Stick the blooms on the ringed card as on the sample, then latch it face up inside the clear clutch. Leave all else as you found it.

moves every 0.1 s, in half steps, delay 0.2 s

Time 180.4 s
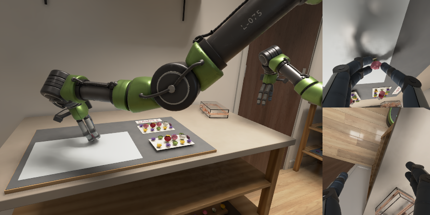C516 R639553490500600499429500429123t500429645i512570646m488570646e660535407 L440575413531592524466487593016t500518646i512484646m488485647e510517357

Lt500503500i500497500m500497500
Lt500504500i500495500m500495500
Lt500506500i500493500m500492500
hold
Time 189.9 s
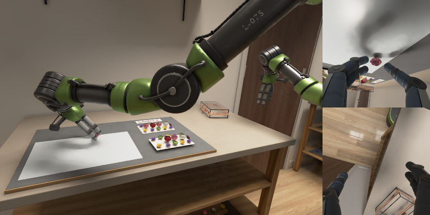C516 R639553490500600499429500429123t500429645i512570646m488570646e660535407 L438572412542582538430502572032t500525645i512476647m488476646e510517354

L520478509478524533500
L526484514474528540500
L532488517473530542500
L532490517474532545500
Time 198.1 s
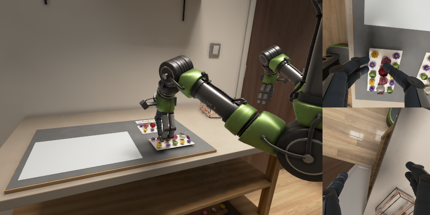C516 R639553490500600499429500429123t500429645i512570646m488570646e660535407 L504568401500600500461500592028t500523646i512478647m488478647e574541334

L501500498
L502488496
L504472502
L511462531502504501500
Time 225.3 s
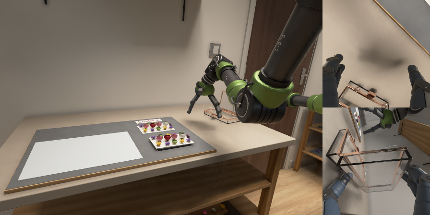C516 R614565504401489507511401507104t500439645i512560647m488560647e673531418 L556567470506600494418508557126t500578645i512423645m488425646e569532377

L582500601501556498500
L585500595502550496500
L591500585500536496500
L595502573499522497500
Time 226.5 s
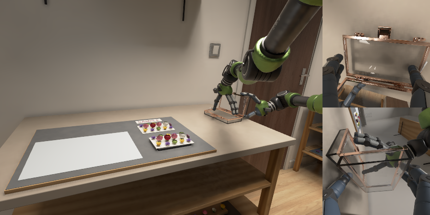C516 R614565504401489507511401507104t500439645i512560647m488560647e673531417 L591574503507599486454516588126t500578644i512423646m488424645e582506409

hold
hold
hold
hold
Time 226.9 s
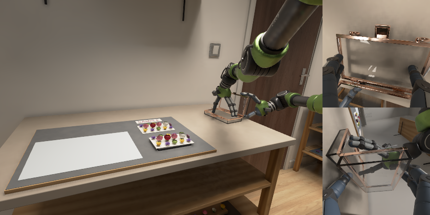C516 R614565504401489507511401507104t500439645i512560647m488560647e673531417 L591577504508599485454517587126t500578644i512423646m488424645e582502412

hold
L498498495
L497498494
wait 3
L500498496t500502498i500498498m500498499
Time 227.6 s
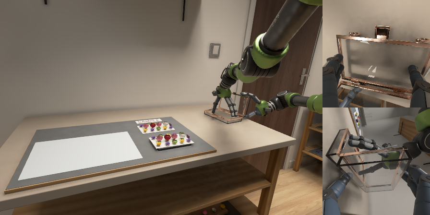C516 R614565504401489507511401507104t500439645i512560647m488560647e673531418 L590577503508599485454517587126t500578644i512423646m488424645e582503412

L501500494501502498500t500509494i500492495m500492495
L503502490t500510493i500492495
L503500490503500499500t500507495
L503482490505500503500t500503498
L502458492511500506500
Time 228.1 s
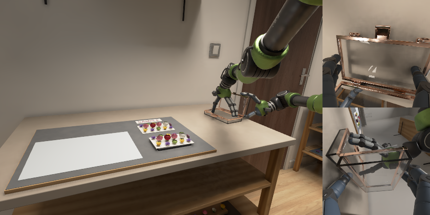C516 R614565504401489507511401507104t500439645i512560647m488560647e673531418 L591577503508599485454517587126t500583640i512418642m488419642e582504411

L502432492514500508500
L500424491516500508500
L499442493512500507500t500501500
L499468493t500500501
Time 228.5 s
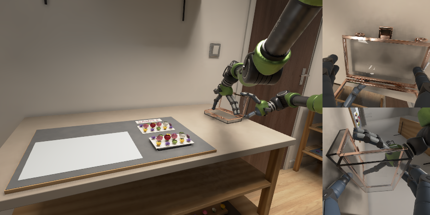C516 R614565504401489507511401507104t500439645i512560647m488560647e673531418 L591572502506599490454512588126t500586639i512416641m488416640e582510406

hold
hold
Lt500499500
hold
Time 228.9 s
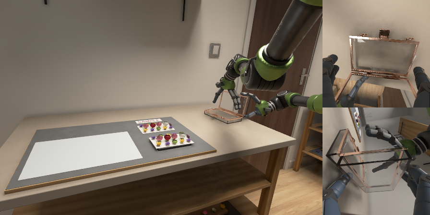C516 R614565504401489507511401507104t500439645i512560647m488560647e673531418 L591565501503600495454506588126t500586639i512416641m488416640e583513403

hold
Rt500512502i500491501m500490501
L500500500
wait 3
L469496481t500504497i500496497m500496497
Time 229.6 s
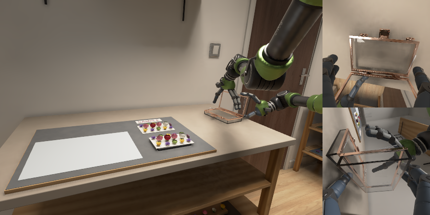C516 R614565504401489507511401507104t500439645i512560647m488560647e673531418 L591565502503600495454506588126t500585639i512416641m488416640e583513403

L437494462500498500500
L402496434500490500500
L388496413503478499500
L388500395503462499500
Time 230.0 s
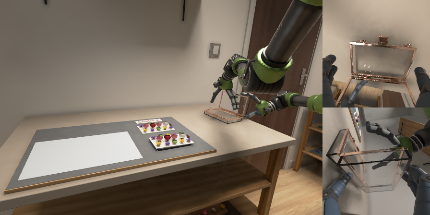C516 R614565504401489507511401507104t500439646i512560647m488560647e673531417 L585564499503600495453506588126t500589637i512413638m488413638e581515401

L396500385504450497500
L401502379504442497500
L404504378504440497500
L402504377503438499500
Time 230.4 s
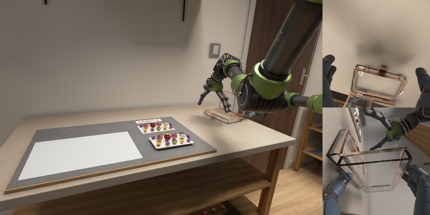C516 R614565504401489507511401507104t500439646i512560647m488560647e673531418 L567564482505600498435504576126t500589636i512412638m488412637e573527387

L404504378503438499500
L404504378504438500500
L404504378505438498500
L404504378504438497500
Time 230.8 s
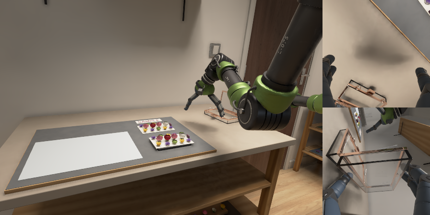C516 R614565504401489507511401507104t500439646i512560647m488560647e673531418 L551565462506600503413504549126t500589636i512412638m488412637e569535371

L404504378504438497500
L405506377503438499500
L407506378503438499500
L406506379503438499500
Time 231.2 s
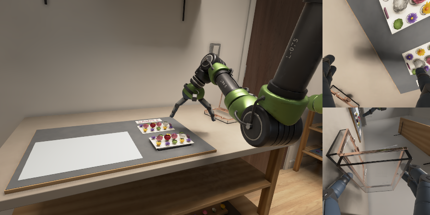C516 R614565504401489507511401507104t500439646i512560647m488560647e673531418 L534566442506599508401505515126t500589636i512412638m488412637e567539357

L408504383503440499500
L420504396503448499500
L435502418503458499500
L459502449502474501500
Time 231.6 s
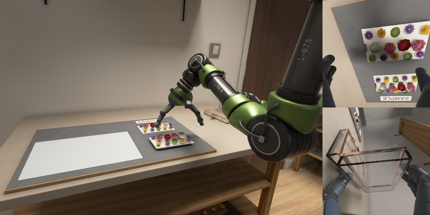C516 R614565504401489507511401507104t500439646i512560647m488560647e673531418 L518567422503599512402506480126t500589636i512412638m488412637e567541346

L480502474
L494500490499496502500
hold
hold
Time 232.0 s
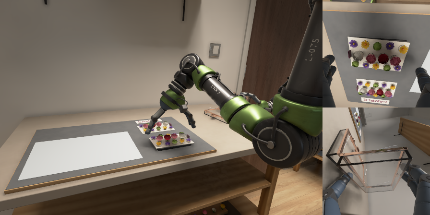C516 R614565504401489507511401507104t500439646i512560647m488560647e673531418 L511567414502599514406506466126t500589636i512412638m488412637e568541342

hold
hold
hold
L502500501
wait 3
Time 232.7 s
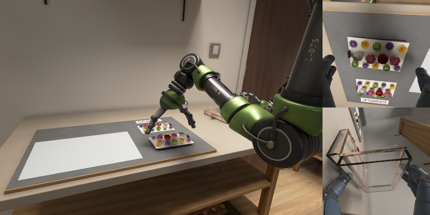C516 R614565504401489507511401507104t500439646i512560647m488560647e673531418 L511567414501599514406506465126t500589636i512412638m488412637e568541342

L502514496491500495500
L502528496481500492500
L504538497480500491500
L503538499485500494500
L501536498
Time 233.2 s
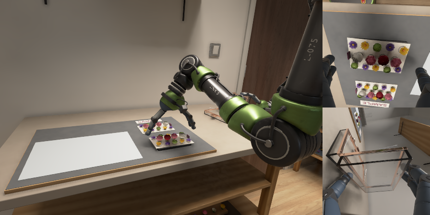C516 R614565504401489507511401507104t500439646i512560647m488560647e673531418 L512569414503600509407506465126t500589636i512412638m488412637e567541344

L499532497
L499522497498500499500
hold
hold
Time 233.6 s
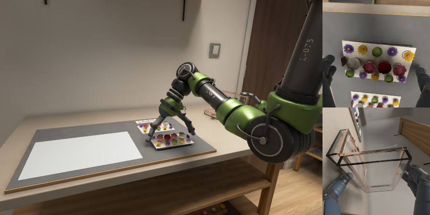C516 R614565504401489507511401507104t500439646i512560647m488560647e673531418 L512576414506600503407506465126t500589636i512412638m488412637e566541345

L501500498
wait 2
Lt500493505i500509506m500508505
Lt500489508i500512508m500511508
Lt500489507i500511507m500511507
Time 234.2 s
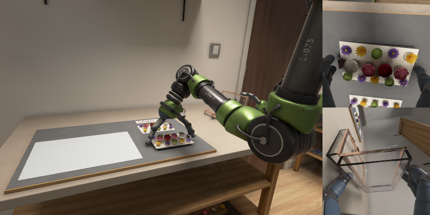C516 R614565504401489507511401507104t500439646i512560647m488560647e673531418 L512577414506600502407506465126t500589636i512412638m488412637e566541345

Lt500498501i500503501m500501501
Lt500499500i500502500m500500499
hold
L499498497t500495503i500505503m500504502
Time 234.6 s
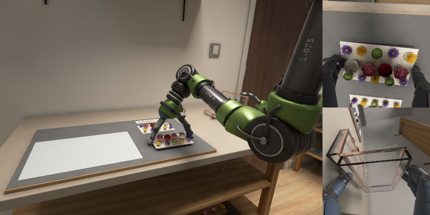C516 R614565504401489507511401507104t500439646i512560647m488560647e673531418 L512577414506600502407506465126t500583641i512419643m488419643e566541345

L501496498
L501492498
L501488498
L505474507
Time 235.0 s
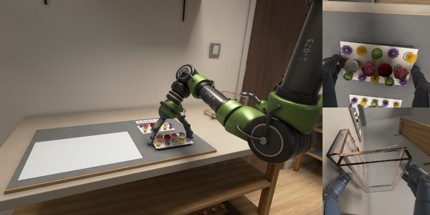C516 R614565504401489507511401507104t500439646i512560647m488560647e673531418 L512577414506600502407506465126t500582642i512420643m488419643e566541345

L517452523
L535444546500508500500
L553450567500522500500
L567466583500538500500
